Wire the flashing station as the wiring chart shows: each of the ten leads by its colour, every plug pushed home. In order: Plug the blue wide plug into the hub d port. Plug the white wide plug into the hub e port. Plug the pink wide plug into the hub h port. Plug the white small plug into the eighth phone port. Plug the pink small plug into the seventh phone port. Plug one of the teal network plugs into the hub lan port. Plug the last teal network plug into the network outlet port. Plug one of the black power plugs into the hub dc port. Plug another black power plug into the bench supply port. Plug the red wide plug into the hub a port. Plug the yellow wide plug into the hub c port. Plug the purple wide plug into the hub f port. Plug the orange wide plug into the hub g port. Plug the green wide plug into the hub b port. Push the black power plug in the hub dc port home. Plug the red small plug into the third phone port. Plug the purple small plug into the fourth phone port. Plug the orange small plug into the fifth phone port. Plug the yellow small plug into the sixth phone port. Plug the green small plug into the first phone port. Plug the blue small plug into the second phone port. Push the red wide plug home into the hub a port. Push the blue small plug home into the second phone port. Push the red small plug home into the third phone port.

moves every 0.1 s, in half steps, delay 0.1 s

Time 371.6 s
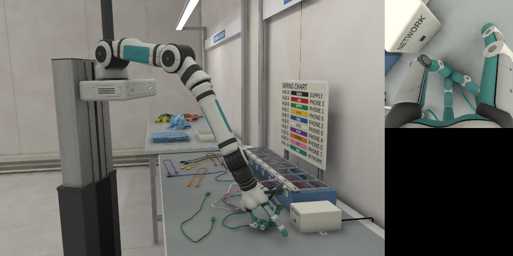C509 R564624508546589500411546499010t500489630i593470643m509510632r490511632l407470643e488484543

R532488503500494480500
R528488501500496484500
R514492503501498490500
R502496502
hold
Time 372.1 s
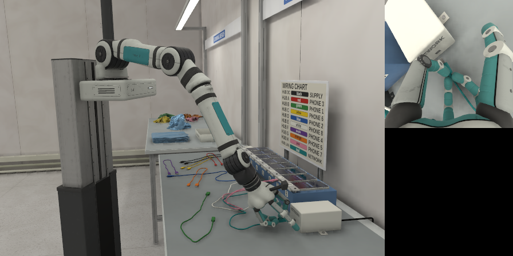C509 R572621508557582503418557496010t500489630i593470643m509510632r490511632l407470643e488487543

hold
R506502501500496502500
R512504501500492504500
R512504499499492506500
R512502499499494506500
